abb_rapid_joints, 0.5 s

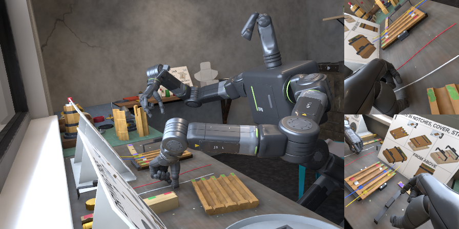R joints 75 59 -35 102 97 -82 21, 506 -243 152, -18 38 -91, 90 43 0, 35, tips 15 12 124, 15 81 125, 6 43 74, -10 40 66, -21 39 59. L joints 82 44 -63 73 107 -75 -57, 588 209 -1, 1 -6 -100, -16 98 -7, 4, tips 18 -33 106, 18 -61 108, 6 -43 74, -10 -40 66, -21 -39 59. Torso joints 170. Base. Camera 793 1083 390, -26 -95 -18, -95 28 -12
T_ROB_R: MoveAbsJ [75.0,59.5,-35.5,101.9,96.5,-82.0,20.5], vmax, fine, tool0;
T_ROB_R: g_MoveTo 34.9;
T_ROB_R: Set_thumb [15.2,12.2,124.1];
T_ROB_R: Set_index [15.3,80.9,125.4];
T_ROB_R: Set_middle [6.4,43.3,74.5];
T_ROB_R: Set_ring [-9.8,40.3,66.1];
T_ROB_R: Set_little [-21.3,38.7,59.3];
T_ROB_L: MoveAbsJ [81.8,43.6,-63.2,73.0,106.8,-75.4,-57.5], vmax, fine, tool0;
T_ROB_L: g_MoveTo 4.1;
T_ROB_L: Set_thumb [17.5,-32.9,106.4];
T_ROB_L: Set_index [17.9,-61.0,107.9];
T_ROB_L: Set_middle [6.4,-43.1,74.2];
T_ROB_L: Set_ring [-10.2,-40.3,65.9];
T_ROB_L: Set_little [-21.1,-39.0,59.4];
Set_torso [170.4];
Set_base [0.0,0.0,0.0];

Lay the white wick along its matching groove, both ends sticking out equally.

T_ROB_R: MoveAbsJ [75.0,59.4,-35.5,101.8,96.5,-82.0,20.5], vmax, fine, tool0;
T_ROB_R: g_MoveTo 35.1;
T_ROB_R: Set_thumb [15.2,12.2,124.5];
T_ROB_R: Set_index [15.3,81.1,125.4];
T_ROB_R: Set_middle [6.4,43.3,74.6];
T_ROB_R: Set_ring [-9.9,40.4,66.5];
T_ROB_R: Set_little [-21.2,38.7,59.7];
T_ROB_L: MoveAbsJ [81.1,43.4,-63.3,72.7,106.7,-75.1,-58.0], vmax, fine, tool0;
T_ROB_L: g_MoveTo 0.2;
T_ROB_L: Set_thumb [17.5,-36.1,106.5];
T_ROB_L: Set_index [18.5,-57.0,107.7];
T_ROB_L: Set_middle [6.3,-43.3,73.6];
T_ROB_L: Set_ring [-10.3,-40.3,65.7];
T_ROB_L: Set_little [-21.3,-39.3,59.3];
Set_base [-0.1,0.0,0.0];
